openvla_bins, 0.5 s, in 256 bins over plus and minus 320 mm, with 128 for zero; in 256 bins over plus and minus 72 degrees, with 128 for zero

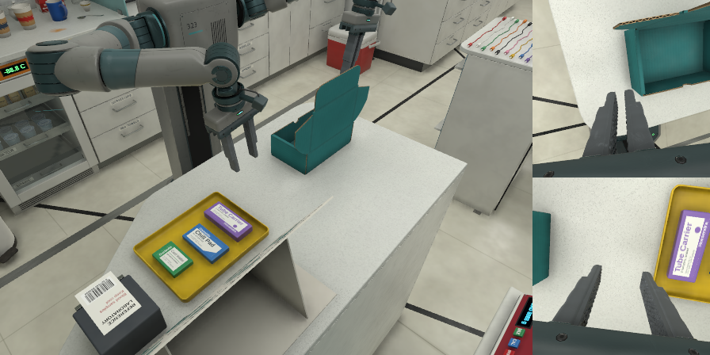R -55 -46 937, 13 69 72, -69 58 -43, 53. L 245 -324 1146, -15 84 53, -69 29 -66, 11. Base. Camera 718, -2 -74 -67

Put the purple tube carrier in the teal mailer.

115 152 110 123 123 134 135 128 128 128 128 128 128 22 128 128 128
